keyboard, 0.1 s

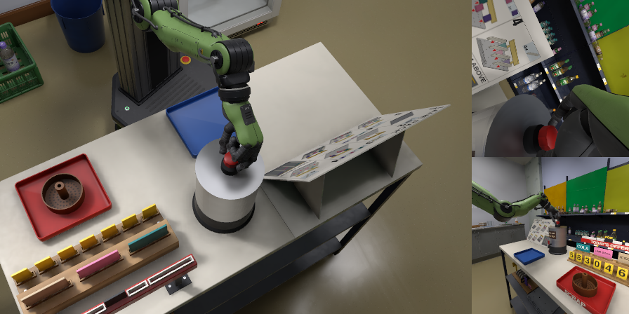R 77 945 505, -33 89 -31, 67 -1 -74, 22, tips 15 22 124, 15 74 125, 7 43 69, -11 42 60. Base. Camera 2058, 8 88 47, 100 -9 0

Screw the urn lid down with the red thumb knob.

> k5 q6 j3 ring 1 0 1
